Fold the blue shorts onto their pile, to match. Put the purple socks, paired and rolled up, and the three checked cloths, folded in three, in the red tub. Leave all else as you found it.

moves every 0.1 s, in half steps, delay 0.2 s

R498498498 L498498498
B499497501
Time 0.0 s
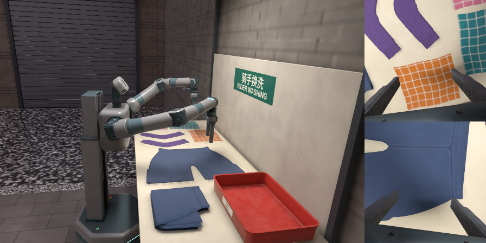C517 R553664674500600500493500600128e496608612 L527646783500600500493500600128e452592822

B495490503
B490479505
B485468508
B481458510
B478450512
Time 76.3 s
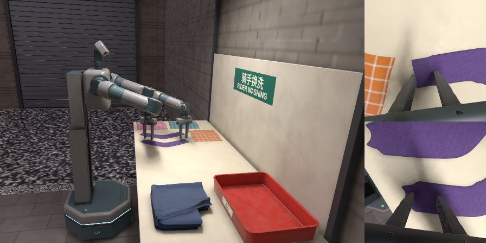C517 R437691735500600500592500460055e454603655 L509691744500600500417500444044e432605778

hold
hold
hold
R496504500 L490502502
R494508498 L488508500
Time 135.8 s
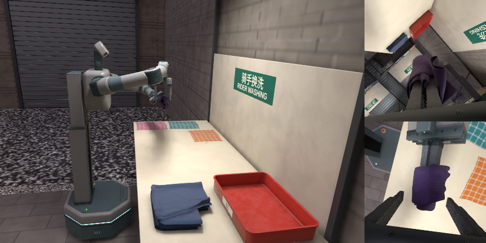C517 R465616743500600500593500536105e455556659 L464614744537500407577444530006e402612883

R496536498
R498528498
hold
R498506500
hold
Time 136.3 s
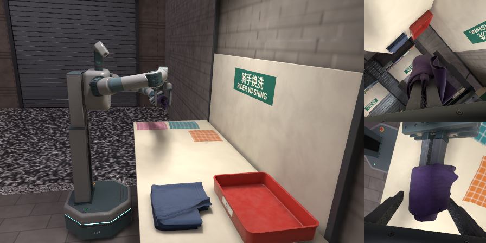C517 R465623743500600500593500536105e456559659 L464614744537500407577444530006e402612883

hold
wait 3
R498498500500498500497
R498498500500498500496
R498498500500500500497
hold
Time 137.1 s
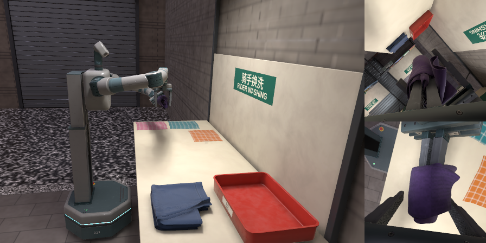C517 R465624743500600500593500536101e456559659 L464614744537500407577444530006e402612883

R496498498500500500497
hold
R498498498500500500497
R498498500
R498498500500500498497
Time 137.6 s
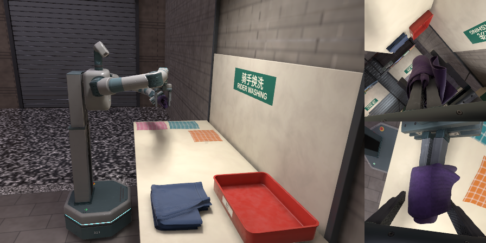C517 R465624743500600500593500537093e456559659 L464614744537500407577444530006e402612883

hold
R498498500500500500497
R498498500500500500500
R498498500500500500497
hold
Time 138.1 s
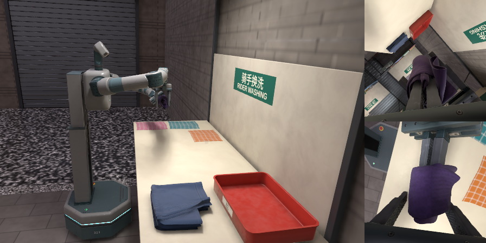C517 R465624743500600500593500536087e456559659 L464614744537500407577444530006e402612883

R498500498500500500497
hold
R498498498500500500497
R496498500
R496498500500500500497
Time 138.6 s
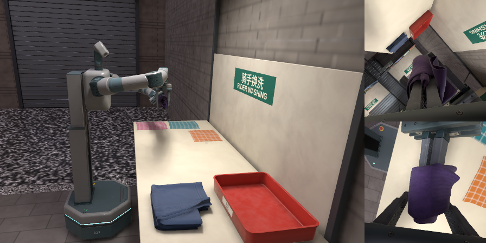C517 R465624743500600500593500537078e456559659 L464614744537500407577444530006e402612883

hold
R498498500500500500497
hold
R498498500500500500497
hold
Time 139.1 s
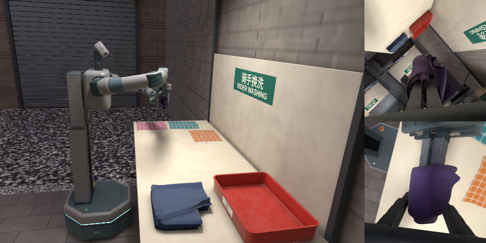C517 R465624743500600500593500537072e456559659 L464614744537500407577444530006e402612883

R498498500500500500497
hold
R498498498500500500497
hold
R496498498500500500497
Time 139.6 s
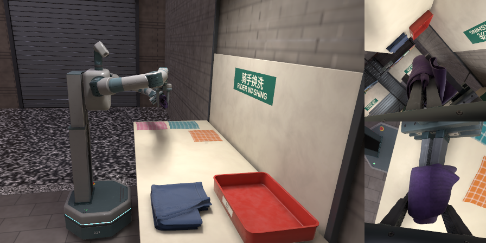C517 R465624743500600500593500537063e456559659 L464614744537500407577444530006e402612883

hold
R498498500500500500497
R498498500
R498498500500500498497
hold
